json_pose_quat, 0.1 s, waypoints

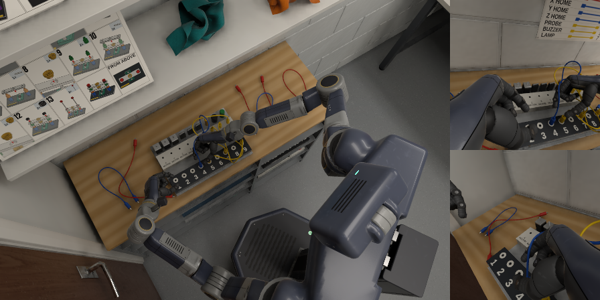R 506 -119 122, 1 75 -66, 100 -1 0, 11, tips 15 28 124, 15 65 125, 6 43 74, -10 41 66, -21 39 60. L 538 14 199, -36 -62 -69, -86 50 0, 11, tips 15 -28 124, 15 -65 126, 6 -43 74, -10 -41 66, -22 -39 60. Base. Camera 244 213 1444, 14 -29 -95, -89 -45 1
{"right": {"position": [0.506, -0.119, 0.122], "rotation": [0.290, -0.649, -0.639, -0.294], "gripper": 0.011, "thumb": [0.015, 0.028, 0.124], "index": [0.015, 0.065, 0.125], "middle": [0.006, 0.043, 0.074], "ring": [-0.010, 0.041, 0.066], "little": [-0.021, 0.039, 0.060]}, "left": {"position": [0.538, 0.014, 0.199], "rotation": [0.339, 0.457, -0.798, 0.197], "gripper": 0.011, "thumb": [0.015, -0.028, 0.124], "index": [0.015, -0.065, 0.126], "middle": [0.006, -0.043, 0.074], "ring": [-0.010, -0.041, 0.066], "little": [-0.022, -0.039, 0.060]}, "base": [0.000, 0.000, 0.000]}

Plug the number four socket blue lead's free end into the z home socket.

{"right": {"position": [0.497, -0.112, 0.169], "rotation": [0.290, -0.644, -0.644, -0.295], "gripper": 0.013, "index": [0.015, 0.066, 0.125], "ring": [-0.010, 0.041, 0.067]}, "left": {"position": [0.537, 0.014, 0.199], "rotation": [0.339, 0.458, -0.798, 0.196], "thumb": [0.015, -0.029, 0.125], "ring": [-0.010, -0.041, 0.065], "little": [-0.021, -0.039, 0.060]}}
